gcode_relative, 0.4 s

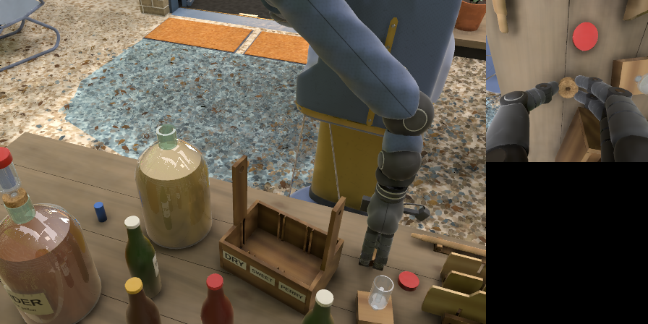R 582 167 762, 4 1 -100, 99 10 4, 27, tips 0 -25 176, 15 23 178, -15 24 178. Base. Camera 1275 170 1560, -69 -33 -65, -43 90 0

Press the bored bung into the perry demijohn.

G91 G1 X-1.4 Y-9.1 Z49.7 A4.7 B-2.3 C-10.0 S11.5
M100 (thumb) 0.0 1.3 -0.2
M100 (index) 0.0 -1.2 -0.7
